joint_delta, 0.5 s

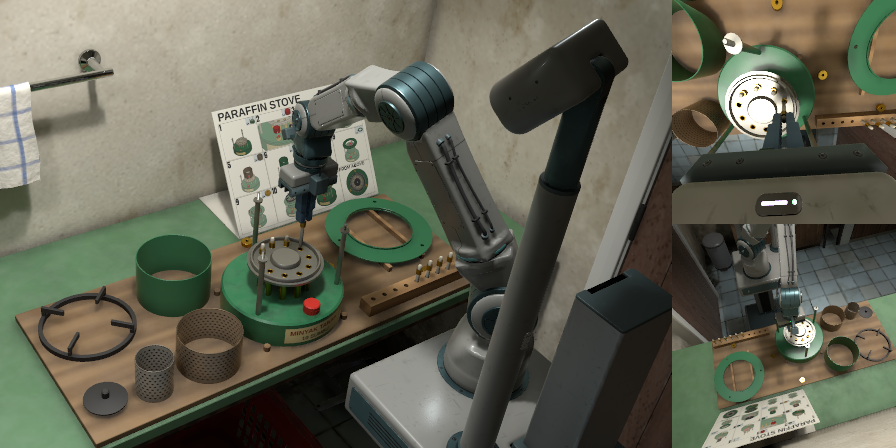R joints -43 29 -42 109 24 52 -13, 524 82 227, 0 0 -100, 3 -100 0, 6. Torso joints 574. Base. Camera -630 977 1253, 62 -53 -58, -58 -81 12

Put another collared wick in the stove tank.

R523532528517528455477498 B500500500
